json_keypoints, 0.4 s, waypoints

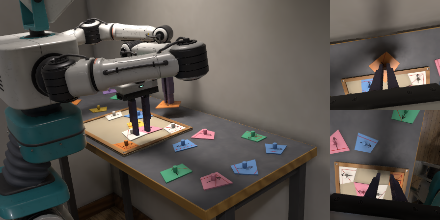R 314 -118 57, 0 0 -100, -100 -4 0, 32. L 542 55 65, 1 0 -100, 8 -100 0, 12. Base. Camera -228 -1142 515, 50 80 -33, 83 -55 -8
{"right": {"points": [314.4, -118.9, 177.2, 340.1, -117.2, 57.1, 287.7, -119.5, 57.3]}, "left": {"points": [540.5, 54.9, 185.0, 543.1, 39.5, 64.9, 540.5, 71.0, 65.0]}, "base": [0.0, 0.0, 0.000]}

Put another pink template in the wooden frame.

{"right": {"points": [381.3, -144.2, 177.8, 407.6, -142.9, 57.8, 355.4, -146.3, 57.8]}, "left": {"points": [480.3, 70.7, 186.6, 487.7, 63.4, 66.6, 473.8, 78.2, 66.6]}, "base": [-0.2, 0.0, 0.000]}
